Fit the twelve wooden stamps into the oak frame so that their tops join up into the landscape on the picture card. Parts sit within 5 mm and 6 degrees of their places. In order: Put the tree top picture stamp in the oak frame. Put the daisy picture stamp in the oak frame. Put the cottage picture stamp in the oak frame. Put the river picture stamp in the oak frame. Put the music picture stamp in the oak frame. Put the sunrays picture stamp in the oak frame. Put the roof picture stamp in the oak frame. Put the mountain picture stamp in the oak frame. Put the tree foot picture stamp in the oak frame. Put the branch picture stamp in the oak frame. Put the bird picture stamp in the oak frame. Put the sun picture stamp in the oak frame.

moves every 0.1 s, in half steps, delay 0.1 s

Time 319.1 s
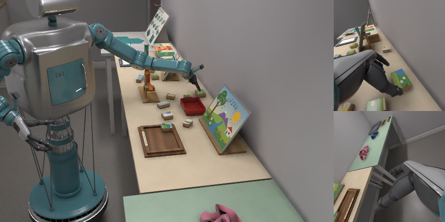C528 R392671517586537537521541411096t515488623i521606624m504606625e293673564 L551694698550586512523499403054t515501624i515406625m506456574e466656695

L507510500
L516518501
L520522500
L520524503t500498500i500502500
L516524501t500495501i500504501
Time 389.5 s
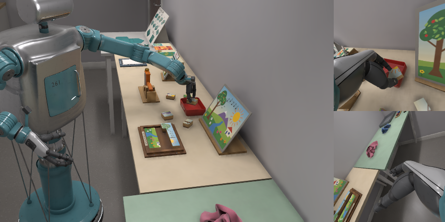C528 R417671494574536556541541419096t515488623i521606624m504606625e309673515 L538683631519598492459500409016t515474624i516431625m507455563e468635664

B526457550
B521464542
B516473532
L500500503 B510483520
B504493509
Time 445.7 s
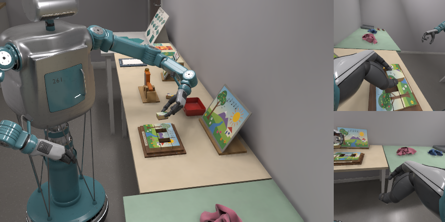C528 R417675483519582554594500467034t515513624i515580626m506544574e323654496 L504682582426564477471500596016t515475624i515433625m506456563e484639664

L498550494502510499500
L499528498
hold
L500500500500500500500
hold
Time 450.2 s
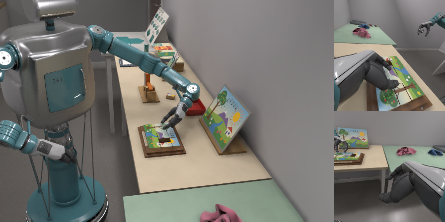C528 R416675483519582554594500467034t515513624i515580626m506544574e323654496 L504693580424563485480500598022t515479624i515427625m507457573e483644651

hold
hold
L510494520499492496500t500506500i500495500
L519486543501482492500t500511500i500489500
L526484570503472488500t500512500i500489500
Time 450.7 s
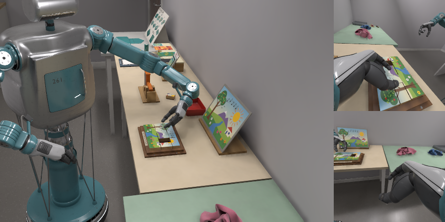C528 R417675483519582554594500467034t515513624i515580625m506544574e323654496 L505692583426564482476500597026t515482624i515425625m507456574e483643654

L530488589504466485500
L533490602504462485500
L531492606505462484500e466448616
L527494609508462484500e464438603
L524496611509464486500e459434589
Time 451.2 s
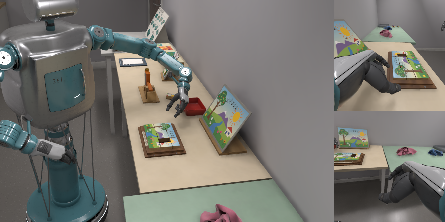C528 R417675483519582554594500467034t515513624i515580626m506544574e323654496 L514690608445575464446501584041t515492624i515415625m507456574e477634685

L520498612509464489500
L517498614509466489500
L513498612512468489500
L510498609513470491500
L505500595511474495500
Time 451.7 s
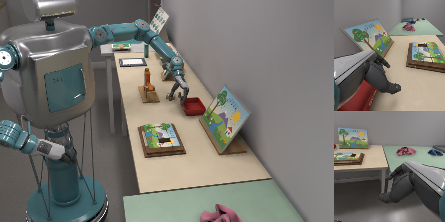C528 R416675483519582554594500467034t515513624i515580626m506544574e323654496 L520689638468584457422502563041t515492624i515415625m507456574e467615705

L503500582508478497500
L500500582508480497500
L496502597509478496500
L490504611512478496500
L487504614510478497500
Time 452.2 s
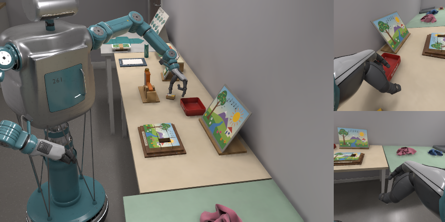C528 R417675483519582554594500467034t515513624i515580625m506544574e323654496 L520690663481589459410501544041t515492624i515415625m507456574e457606713

L482506607509480499500e445502530
L478508593506486498500e446512527
L478512571504490499500e454516521
L481516549e468518514
L486516528503498500500e483514507
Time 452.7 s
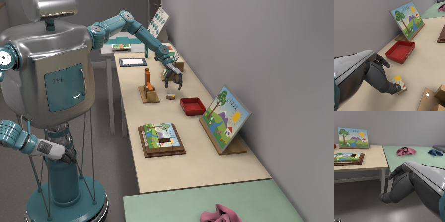C528 R416675483519582554594500467034t515513624i515580626m506544574e323654496 L516692688488592462405500531041t515492624i515415625m507456574e443607720

L493508510e491510504
Le498502501
hold
L500500500
L499504498
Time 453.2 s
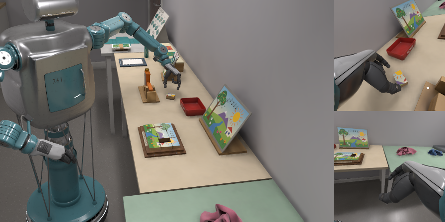C528 R417675483519582554594500467034t515513624i515580625m506544574e323654496 L514693690488592463405500531041t515492624i515415625m507456574e440609721

L496514495
L496522488
L495526486e498524501
L495526486t500497500i500502500e494526502
L496524491t501492500i501507500m500500499e496522501
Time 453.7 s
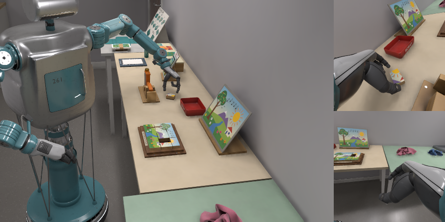C528 R417675483519582554595500467034t515513624i515580626m506544574e323654496 L513698688488592463405500531041t515492624i515415625m507456574e440612721

L497522492t500495500i500504500m500500501e502516499
L498518494t500496500i500505500e502512499
L499514496t500497500i500505500e502510499
Lt500497500i500501500e496510501
Lt500496500i500499500
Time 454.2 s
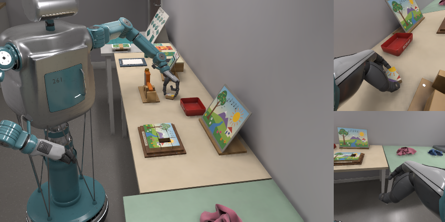C528 R417675483519582554594500467034t515513624i515580626m506544574e323654496 L513703686488592463405500531031t515486624i515422626m507456575e440616721

L500500500500498500500i500505500m500500499
Lt500491499i501513498m500500497
Lt501486498i502518497
Lm500500497
Lt501483497i502516497m500500497
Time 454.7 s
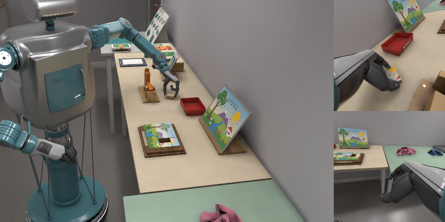C528 R417675483519582554594500467034t515513624i515580625m506544574e323654496 L513703686488592463405500530029t515484624i515424625m507456572e440617721

Lm500500497
L498500501m500500497
Lm500500497
hold
Lm500500497
hold
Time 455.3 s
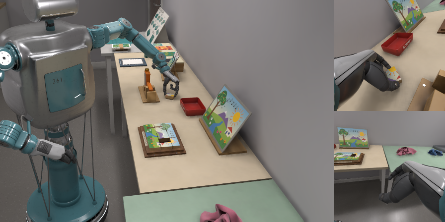C528 R417675483519582554594500467034t515513624i515580625m506544574e323654496 L512703686488592463405500530028t515484624i515424625m507456567e439617721

L500498500m500500497
L499476498
L500448497
L513426483m500499499
L527416463
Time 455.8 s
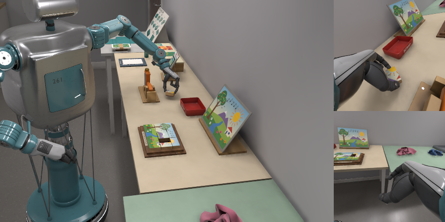C528 R417675483519582554595500467034t515513624i515580625m506544574e323654496 L513696686488592463405500530028t515484624i515424625m507456564e438613722

L543428437500498500500
L553446414500496500500
L556464400500496500500
L553476397499494498500e562490467
L544482398499494498500
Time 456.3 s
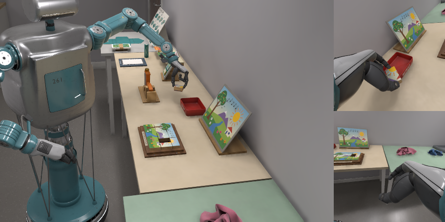C528 R417675483519582554594500467034t515513624i515580625m506544574e323654496 L525681665489592463404499528029t515484624i515424625m507455563e448602717

L537484398497492500500
L530490396498492501500
L528492393500492500500
L523492389499490498500
L517492384499488498500
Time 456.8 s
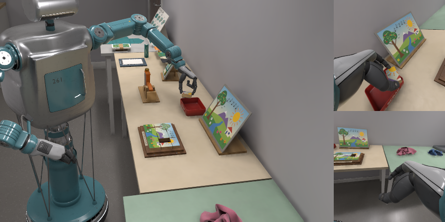C528 R417675483519582554595500467034t515513624i515580625m506544574e323654496 L534678637491592462402499521029t515484624i515424625m507455563e463608708

L508494378499486498500
L499498377502486499500
L488500378502486499500
L479500379499486498500
L468502382499486498500
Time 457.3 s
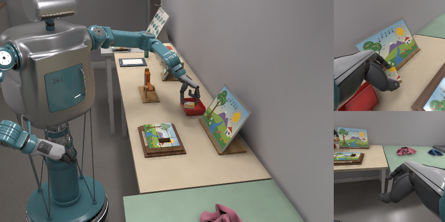C528 R417675483518582554595500467034t515513624i515580626m506544574e323654496 L534677604496592462400499509029t515484624i515424625m507455563e476626692

L458506385500484500500
L446510389500482500500e522546402
L435514394500482500500e514542401
L425520404500482500500e504544400
L420528415500480500500e494546403
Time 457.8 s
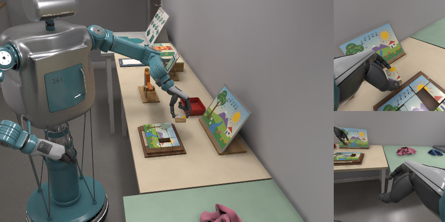C528 R417675483519582554595500467034t515513624i515580625m506544574e323654496 L520679574502592461400499493029t515484624i515424625m507455563e483640666

L426538433500482500500e486544416
L437548452500484500500e480540435
L457550472500490500500
L478544487500496500500
L492530496
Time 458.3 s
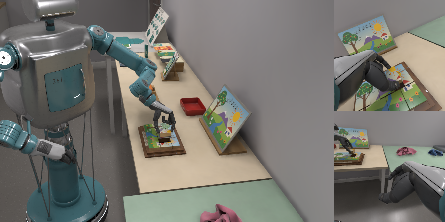C528 R416675483519582554595500467034t515513624i515580626m506544574e323654496 L505691560508592462402500480029t515484624i515424625m507455563e479651647

L499512498500500500500
L500502500
hold
hold
L503504500
L504508502
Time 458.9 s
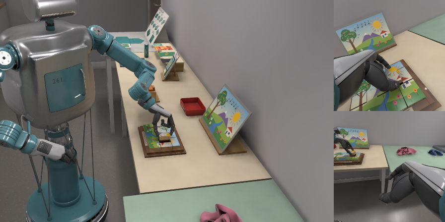C528 R417675483519582554594500467034t515513624i515580625m506544574e323654496 L504693560508592462402500479029t515484624i515424625m507455563e478653646

L503510500
L502510499
L500508500
L500508500
L500508500
